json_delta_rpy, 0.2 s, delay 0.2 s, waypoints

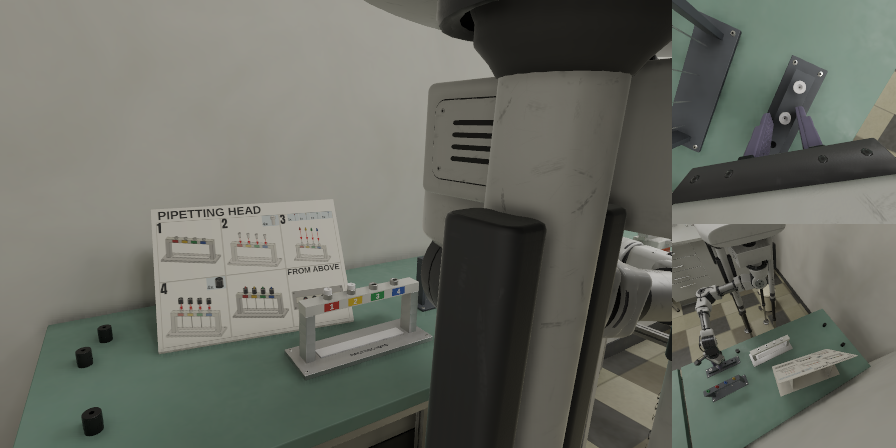R 550 -478 46, 18 -27 -95, -84 -55 0, 33. Base. Camera 11 322 449, 82 -52 -24, -54 -84 1

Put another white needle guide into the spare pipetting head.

{"arm": {"position": {"x": 0.0, "y": 0.1, "z": 0.0}, "grip": 0.07}, "base": {"forward": 0.4, "left": 0.6, "turn_left": 0.0}}
